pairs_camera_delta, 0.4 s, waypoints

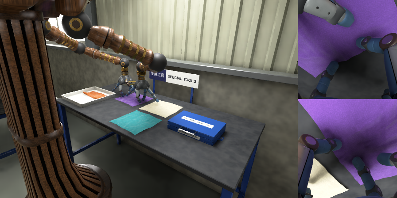R -61 7 1541, -1 93 36, 44 -32 84, 38, tips 0 -29 179, 146 0 157, 0 29 178, -145 0 158. L -210 -45 1668, -1 93 36, -54 30 -79, 60, tips 0 37 180, 145 0 158, 0 -42 179, -146 0 158. Base. Camera 579, 1 -93 -36

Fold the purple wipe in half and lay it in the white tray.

R: position x=+1 y=-4 z=+0 rotation rx=+0.0 ry=-0.1 rz=+0.0 grip=+39 thumb thumb_x=+0 thumb_y=-19 thumb_z=+0 index index_x=+0 index_y=+0 index_z=+0 middle middle_x=+0 middle_y=+20 middle_z=+0 ring ring_x=+0 ring_y=+0 ring_z=-1 | L: position x=+1 y=-2 z=-1 grip=+19 thumb thumb_x=+0 thumb_y=+12 thumb_z=-1 index index_x=+1 index_y=+0 index_z=-1 middle middle_x=+0 middle_y=-7 middle_z=+0 ring ring_x=+0 ring_y=+0 ring_z=+0 | base forward=+0 left=+0 turn_left=+0.0
